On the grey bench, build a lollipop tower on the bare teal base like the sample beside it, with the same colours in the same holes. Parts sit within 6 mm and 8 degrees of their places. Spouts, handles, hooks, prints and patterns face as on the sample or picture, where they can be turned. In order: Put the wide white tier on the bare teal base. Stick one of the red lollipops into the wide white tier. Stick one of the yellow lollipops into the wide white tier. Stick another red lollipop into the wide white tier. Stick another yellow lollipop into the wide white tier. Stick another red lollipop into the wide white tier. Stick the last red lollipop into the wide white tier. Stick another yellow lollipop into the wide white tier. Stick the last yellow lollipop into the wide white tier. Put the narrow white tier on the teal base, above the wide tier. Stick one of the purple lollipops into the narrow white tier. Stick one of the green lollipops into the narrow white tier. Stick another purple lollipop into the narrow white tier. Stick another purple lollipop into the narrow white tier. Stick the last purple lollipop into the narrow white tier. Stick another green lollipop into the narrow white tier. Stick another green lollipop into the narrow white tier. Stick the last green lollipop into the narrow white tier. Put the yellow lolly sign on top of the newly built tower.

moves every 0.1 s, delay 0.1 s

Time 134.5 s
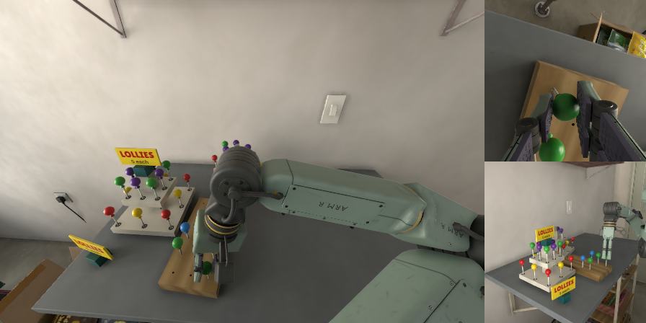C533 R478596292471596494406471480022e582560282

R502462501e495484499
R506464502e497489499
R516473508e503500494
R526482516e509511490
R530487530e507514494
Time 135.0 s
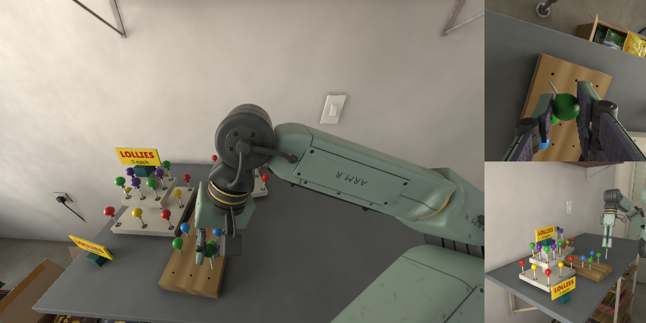C533 R483580295471596494406471480022e582555280

R527488543e502510503
R521488551e496504512
R516488554e492499517
R514488557e490488512
R513488558e488480509
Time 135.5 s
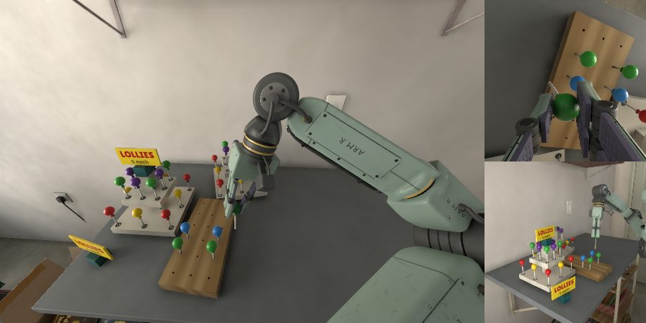C533 R495573317471595493407470480022e582560283

R513487558e485482514
R512487559e482488522
R511488558e480492525
R511487559e476492528
R511487559e474492528
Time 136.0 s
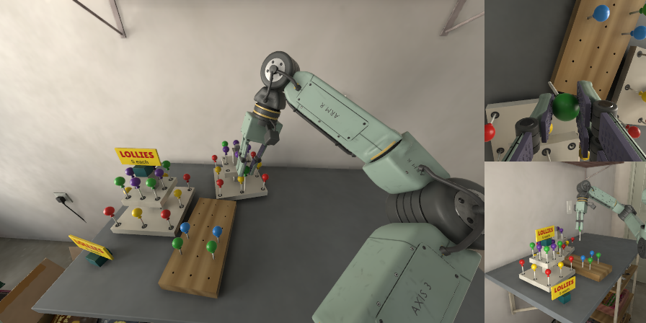C533 R501567347471595493407470480022e574553292

R511488557e471491528
R510491554e470491526
R509495546
R506501533
R503507519
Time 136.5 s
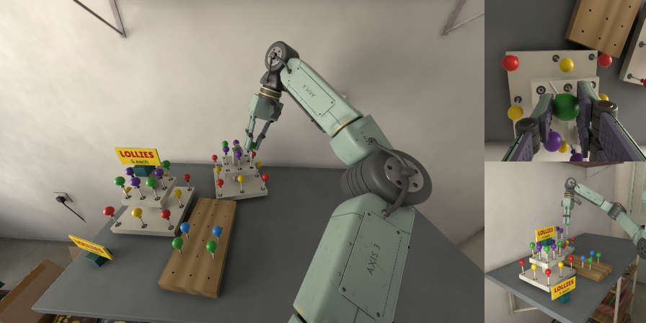C533 R507562373471595493407470480022e560549306

R501507509
hold
hold
hold
R500506500
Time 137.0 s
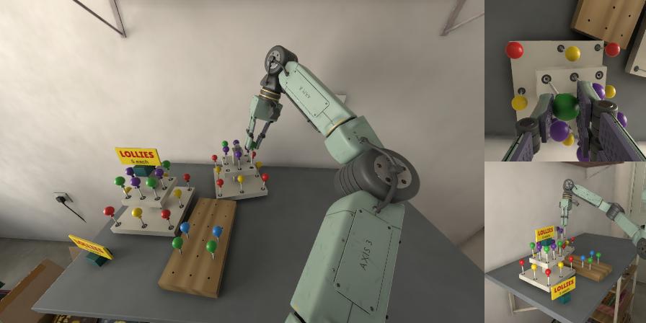C533 R507564376471596494406471480022e557550308

R501513500
R501515501
R500513501
R500513500
R500512500
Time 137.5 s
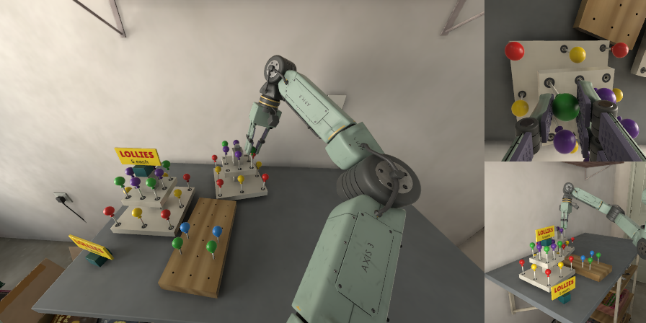C533 R507570376471596494406471480022e559552308

R500508500
R500504500500500500512
hold
hold
hold
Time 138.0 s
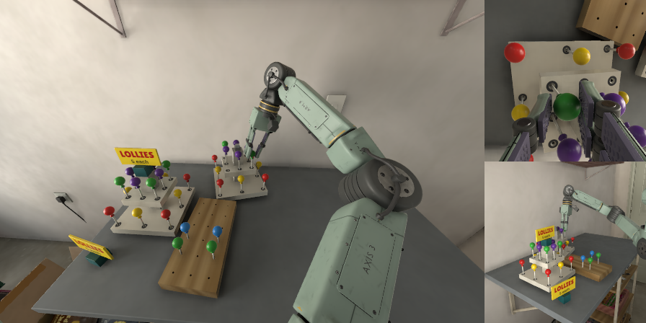C533 R507573376471596494406471480029e561555307

hold
hold
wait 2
R504487501
R506475500
R503471493
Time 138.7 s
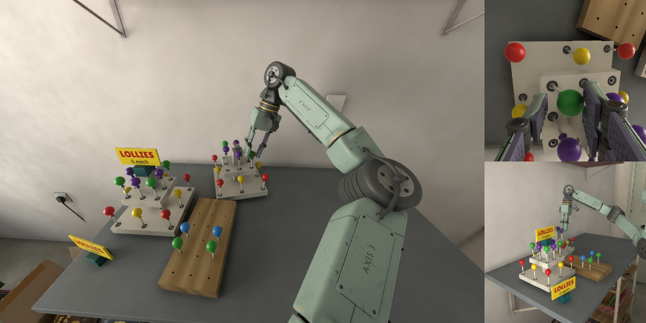C533 R508571376471596494406471480034e560554307

R496476483
R485490470
R474502458
R468512453e520504483
R467516453e517503484
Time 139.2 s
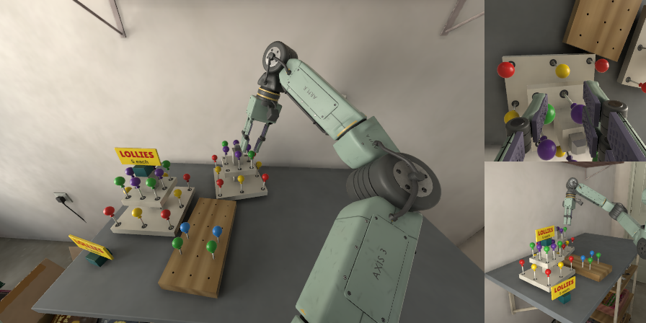C533 R503563365472596495406471480034e563550303

R467518453e514504487
R467519453e511505490
R467518454e508504493
R467517454e505501495
R466518454e502499497
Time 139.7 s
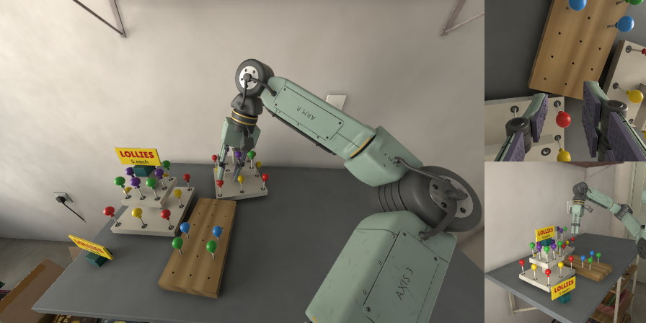C533 R486572341472596495406472480034e570551297

R466518453e500497498
R467518454e497495500
R467518454e494502509
R470518458e490509517
R473518465
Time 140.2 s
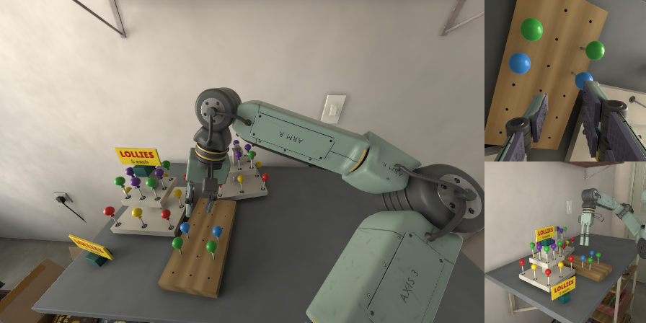C533 R469581318472596495406472480034e569550297

R480517476
R489513488
R495508496
hold
hold
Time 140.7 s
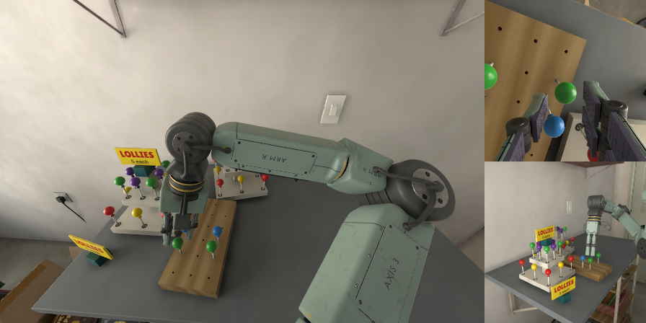C533 R461588307472596494406471480034e565551301

R500500500
R500502500
R498509499
R496516499
R494519499
R495518499
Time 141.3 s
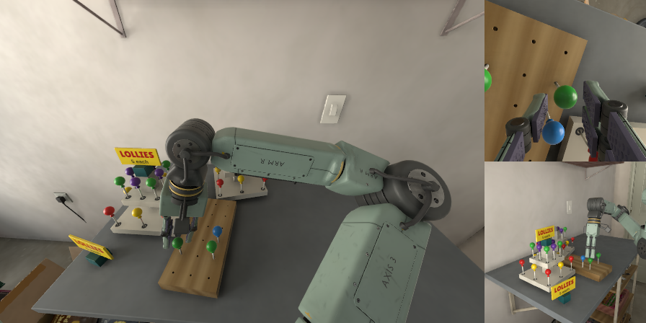C533 R460591307471596494406471480034e565552302

R497511499
hold
hold
R500499500500500500485
hold
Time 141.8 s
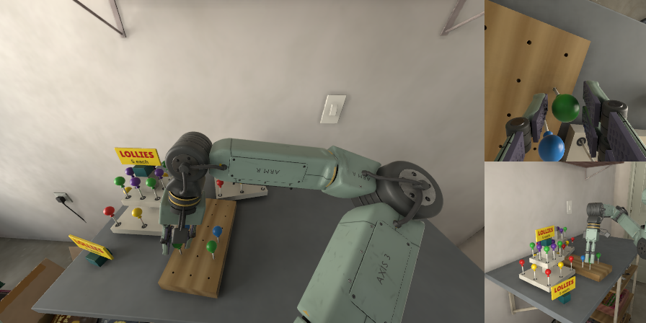C533 R458596306471596494406471480034e565553303

hold
hold
hold
hold
R500487500500500500496
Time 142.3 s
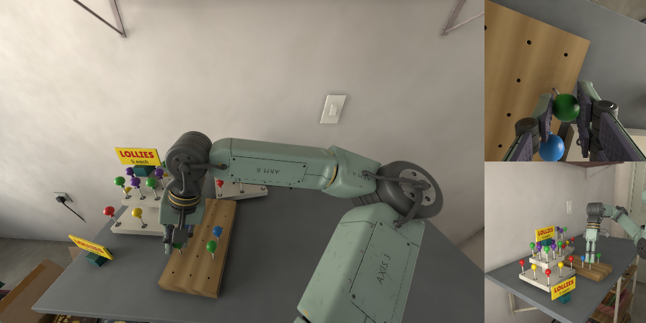C533 R458596306471596494406471480022e564553303

R500473500
R501464500
R504465501e496494501
R515472504500503500500e504507500
R525480509500506500500e513512493
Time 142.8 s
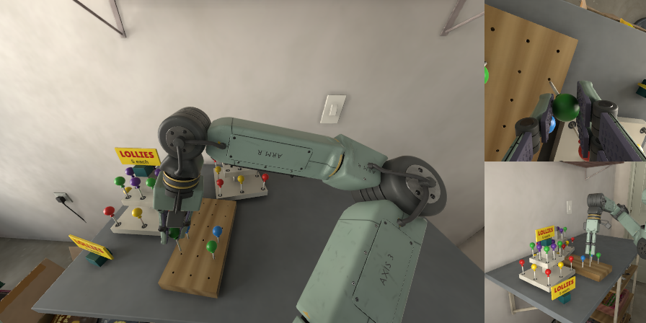C533 R459584307471596494406471480022e563550303

R529486522500508499500
R526486535500510499500
R522486546500511499500
R518486550500512499500
R516485553500512499500
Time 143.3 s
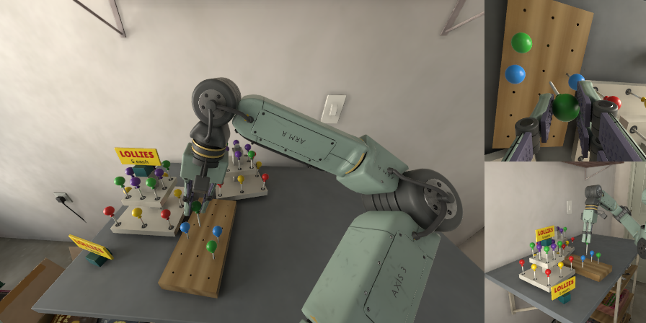C533 R471575320471596498404471494022e568553299

R514485554501511499500e493490502
R514485555501511500500e491489504
R513485555501512500500
R512485555501512500500
R512486555502511500500
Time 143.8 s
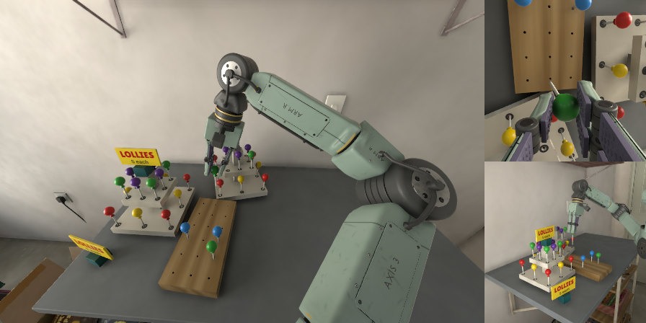C533 R479567347471596503405471513022e564550302

R511488550502510500500
R510492543501509500500
R506500529501507500500
R503506517
R501507508
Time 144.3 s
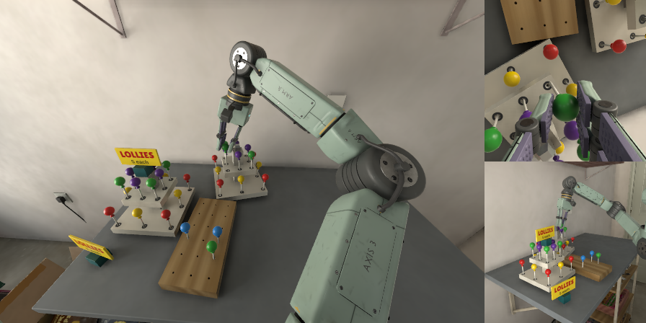C533 R485562369472596508409471528022e557547307

hold
hold
hold
R500506500
R501513501
R501515501
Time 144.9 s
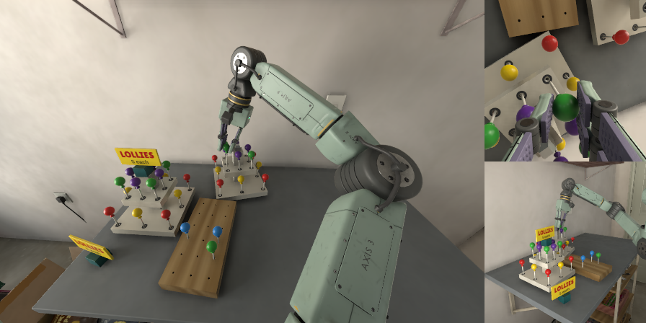C533 R485565371472596509409471529022e557548307

R500514500
R500512499
R500512500
R500508501
R500505500500500500512
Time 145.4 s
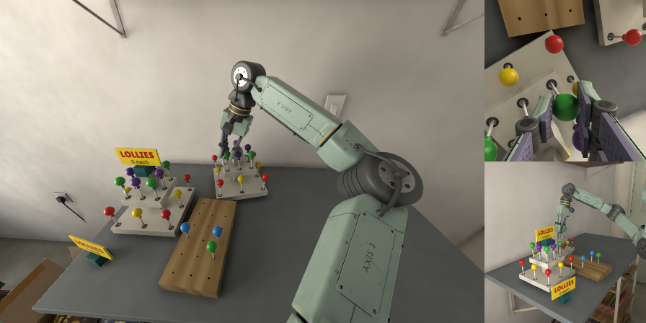C533 R485572371472596509409471529022e559552307

hold
hold
hold
hold
hold
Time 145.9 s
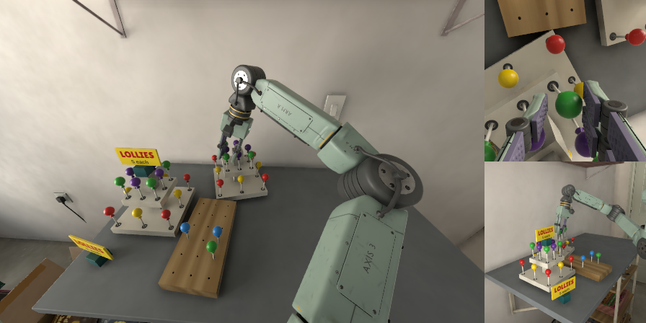C533 R485573371472596509409471529034e560552307

R503488499
R507476497
R508472488
R507478478
R503491464
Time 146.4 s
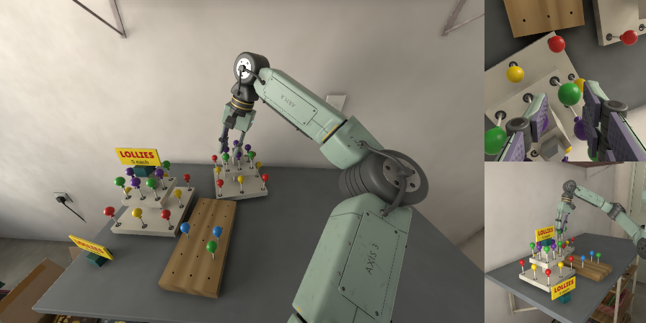C533 R487566369472596509409471529034e560549306

R500503452e523499475
R498514447
R496519447
R495521448
R495521447
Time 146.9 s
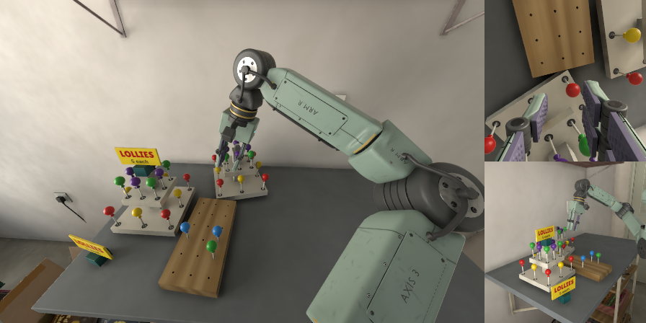C533 R487567347472596510409471529034e570549294

R495521448
R494521448
R494521448e515506479
R495521449
R495522453
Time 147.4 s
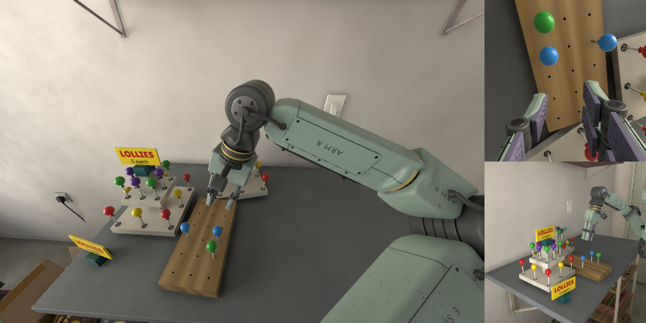C533 R484577320472596510409471529034e579553284

R494521463
R495518477
R496514488
R498508495
hold
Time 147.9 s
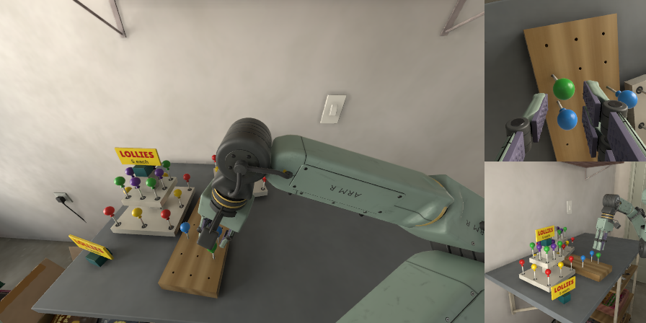C533 R482588304472596509409471529034e583556279

R499500500
R499500500500501500500
hold
R500500500500500500500
R500501501
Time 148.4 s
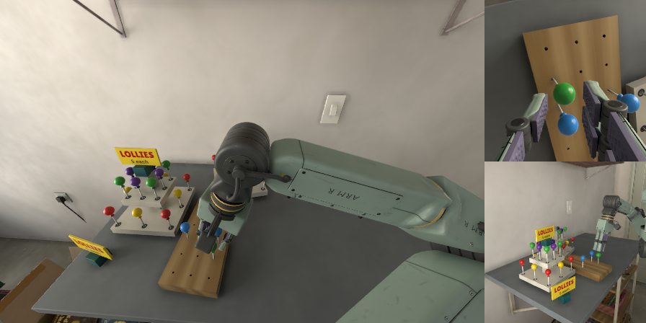C533 R481588303472596509409471530034e583556279

R498509501
R496517502
R495520502
R495517502
R497510500
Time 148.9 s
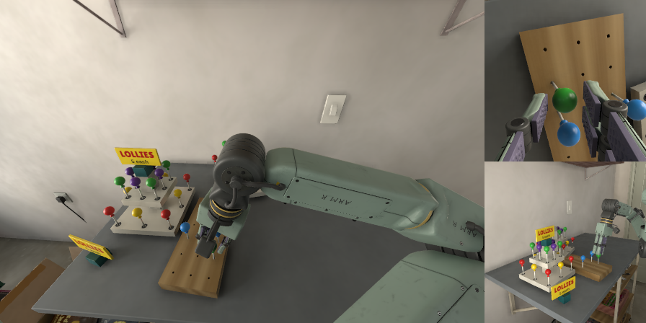C533 R480593304472596509409471530034e583557280

R499504500
hold
R500500500500500500485
hold
hold
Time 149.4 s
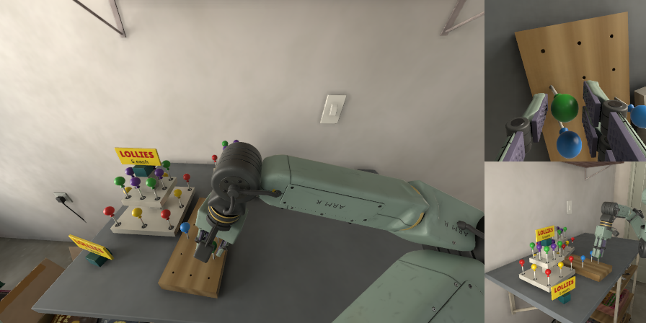C533 R479596304472596509409471530033e583558281

hold
hold
hold
R500487500500500500496
R500472500e497487498
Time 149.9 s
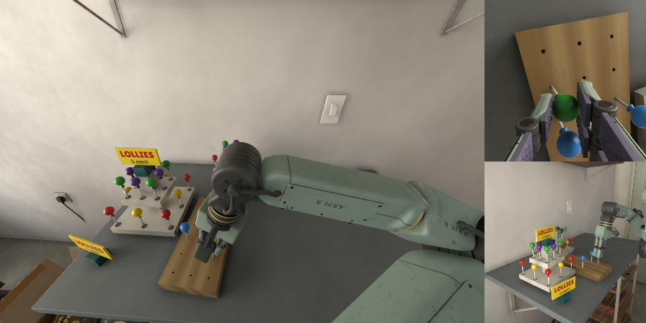C533 R479596304472596509409471530022e582558281

R500457501e493479498
R501449502
R501446506500501500500
R502445512500502500500
R504449520499503500500
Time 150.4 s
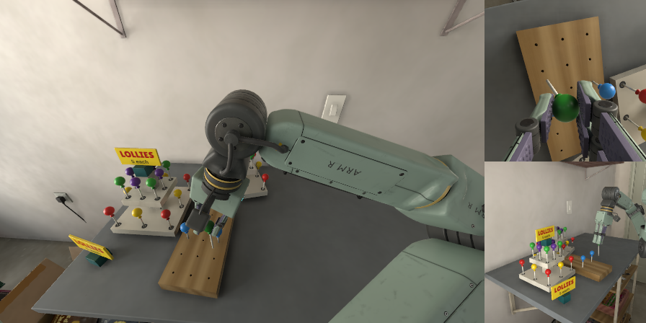C533 R480575305472596510409470530022e579549280

R507453528499504500500
R509459537500506499500e485479503
R510466544501508499500e485480504
R511475548501508499500e486485507
R512480552501509500500e485488510
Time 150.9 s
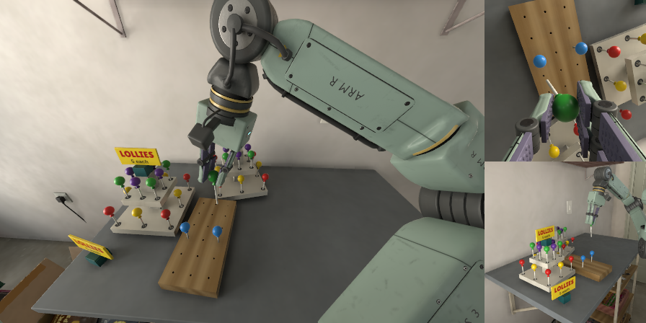C533 R483552320474596511412471538022e571538283

R513485554501509500500e485492514
R513486555501509500500e483501524
R513489556501509499500e482503527
R513493555501509499500
R513494556501509499500
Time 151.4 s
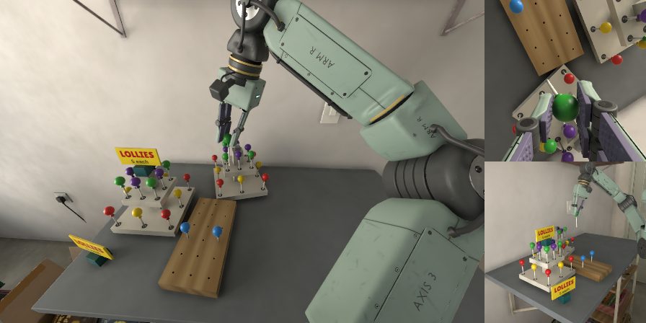C533 R490543347475596514418472550022e563536292

R513495555501509500500
R513497557501509500500
R513501557502509500500
R513506555502509500500
R513513554502509500500
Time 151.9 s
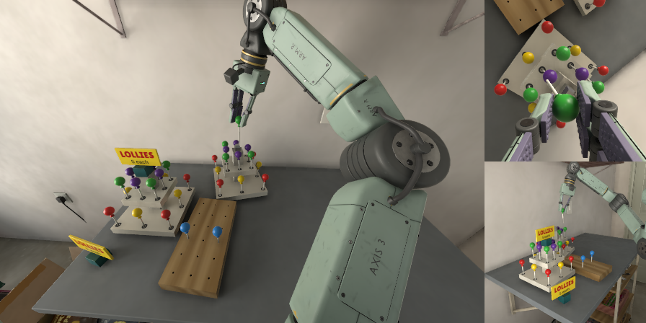C533 R496541375478596517427472562022e551535303

R512525549501508499500
R510536541501507499500
R507542529501505500500
R504540517
R502532508501501500500
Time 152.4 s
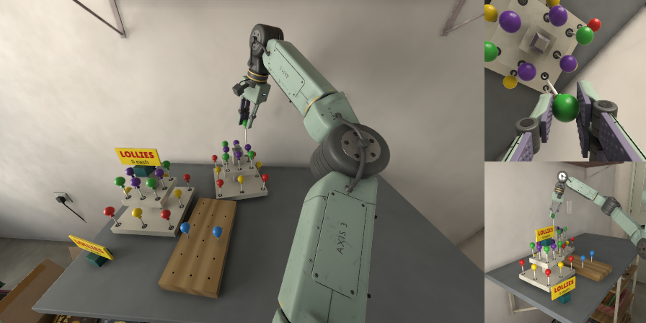C533 R502554397480596521435471571022e544541312

R501522503
R500511501
hold
hold
hold
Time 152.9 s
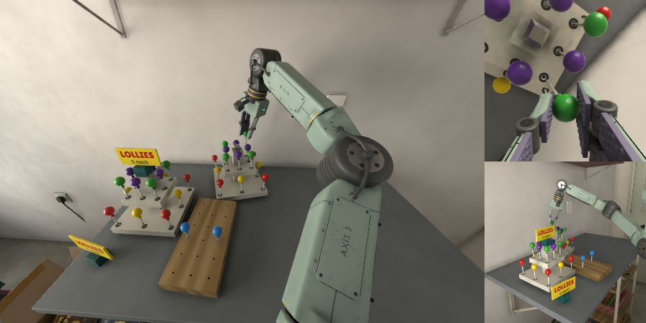C533 R502564399480596522436471571022e548546312

R501506500
R501513499
R501516499
R500515500
R500513500
R500512500
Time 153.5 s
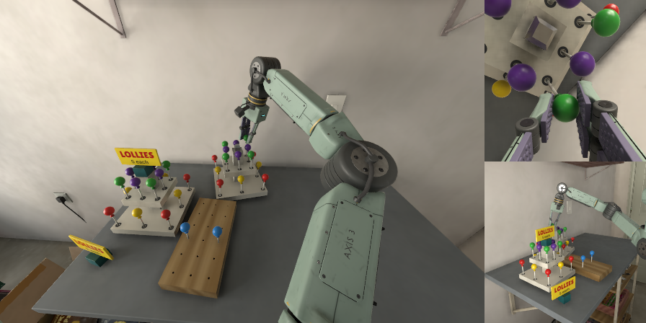C533 R502569399480596522436471571022e551548312

R500508500
R500505500500500500512
hold
hold
hold
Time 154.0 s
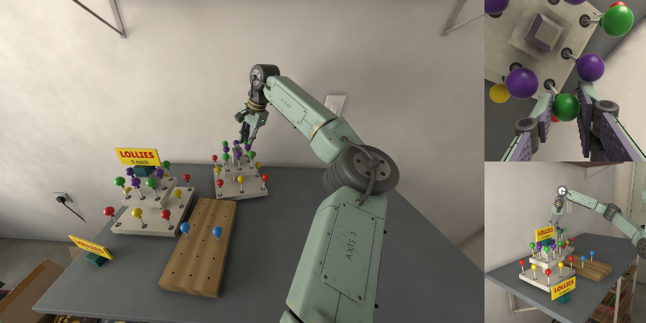C533 R502573399480596522436471571026e553550312

hold
hold
R503486497
R505472492
R501461481501495500500
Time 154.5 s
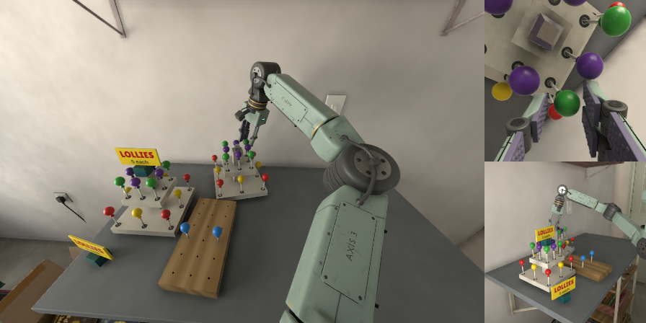C533 R503570398480596522436471571034e553549311

R493462471502490499500
R482472461503483499500
R473485454504479499500
R466497451505476499500
R464504452505475500500
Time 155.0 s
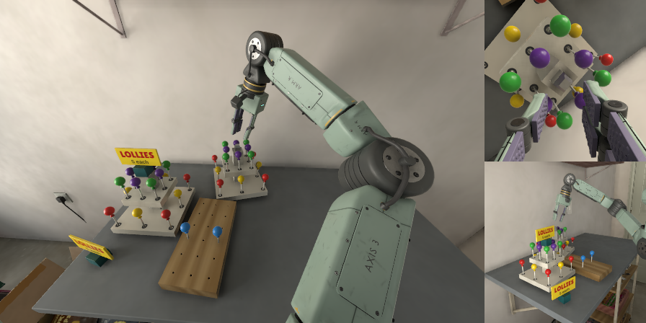C533 R495556380476595522420468551034e556543305

R463508453506475500500
R464510454506476500500
R462511453506475500500
R462511453506475499500
R462510454507476500500e501508504
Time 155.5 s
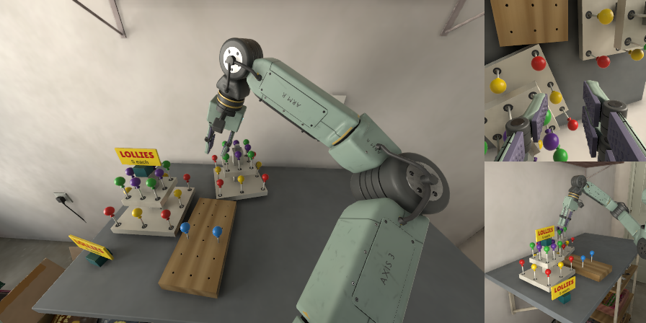C533 R477560356468592521406466509034e563548302

R461510454507476500500
R461510457508476500500
R459510459508476500500
R457510461509476500500
R456509465509477500500
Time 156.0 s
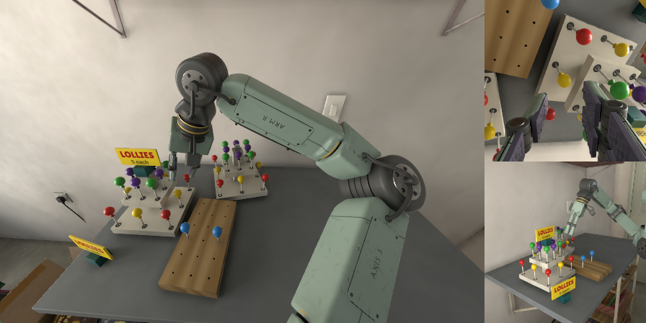C533 R457565334461590520411469465034e560551306

R454510467509477500500
R452509470509477501500
R450509473510477501500
R447510476511477500500
R445510480512478500500
